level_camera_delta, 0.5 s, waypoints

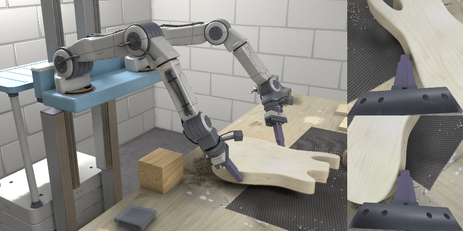R 195 596 1082, 55 80 23, -12 34 -93, 0. L 384 597 1298, 8 75 -65, -83 -31 -47, 0. Camera 1531, -1 34 94, 100 2 0

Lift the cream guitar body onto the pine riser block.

R468420509502498497500 L451421487497505502501
